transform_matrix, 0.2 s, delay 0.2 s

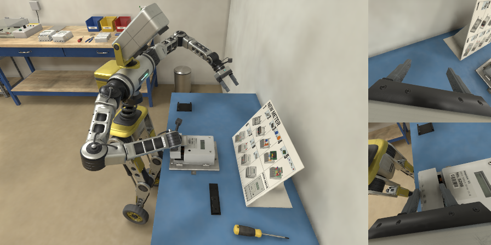R 327 -167 986, -18 67 -72, 97 26 0, 50. L 533 304 1062, 69 -32 -65, -42 -91 0, 90. Base. Camera 589 -891 1737, -22 74 -64, 96 29 0
right matrix: -0.185 0.967 -0.176 0.327 0.692 0.255 0.675 -0.167 0.697 0.003 -0.717 0.986; gripper: 0.050
left matrix: 0.587 -0.422 0.691 0.533 -0.273 -0.906 -0.322 0.304 0.762 0.000 -0.648 1.062; gripper: 0.090
base: 0.000 0.000 0.000

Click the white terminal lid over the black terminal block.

right matrix: -0.184 0.967 -0.176 0.328 0.693 0.254 0.674 -0.167 0.697 0.002 -0.717 0.966; gripper: 0.041
left matrix: 0.587 -0.423 0.691 0.533 -0.273 -0.906 -0.322 0.304 0.762 0.000 -0.648 1.062
